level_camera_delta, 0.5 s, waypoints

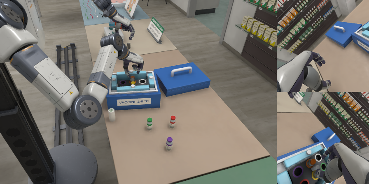R -29 584 852, 1 100 0, 83 -1 56, 22, tips 15 21 124, 16 73 125, 6 43 71, -10 40 62, -22 39 56. L -84 535 1142, 0 100 0, -100 0 -8, 52, tips 15 -13 125, 24 -80 125, 6 -80 125, -10 -40 66, -21 -39 59. Base. Camera 728, -1 64 77, 100 1 0

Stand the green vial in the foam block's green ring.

R552502333500500501501t500499500i499500500m500500503r500500504l501500504 L500500499500500500499t500500500i500500500m500499500r500500499l500500500 B500500500
